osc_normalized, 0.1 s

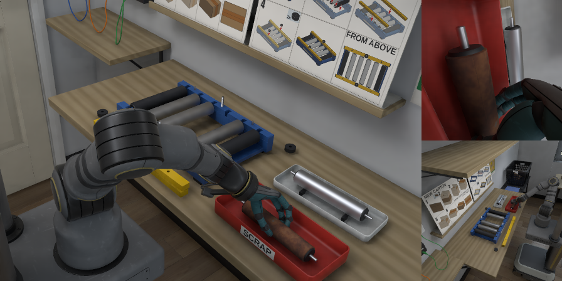R 391 -212 27, -3 -59 -80, 100 -5 0, 32, tips 13 18 104, 18 62 106, 4 62 105. Base. Camera -259 -650 766, 58 59 -56, 74 -68 5

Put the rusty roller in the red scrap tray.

[0.000, 0.000, 0.000, 0.000, 0.000, 0.000, 0.53, 0.000, -0.038, 0.006, 0.000, 0.032, 0.006, 0.001, 0.019, 0.006, 0.000, 0.000, 0.000]
